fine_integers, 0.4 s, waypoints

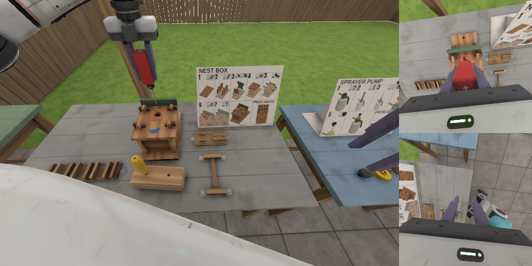R 369 -264 327, 0 0 -100, -95 -32 0, 40. L 534 342 309, 0 1 -100, 36 -93 -1, 42. Base. Head 17 52. Camera 143 23 564, 59 18 -78, 29 -96 0
36909,-26374,32738,-25483,18360,76,4036,53408,34195,30914,-30829,-5674,13,4181,0,0,0,2987,9021

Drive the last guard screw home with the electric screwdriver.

36866,-26386,32723,-25477,18358,78,4036,51631,33106,30818,-30850,-5531,8,3183,-2,-3,0,2976,9020
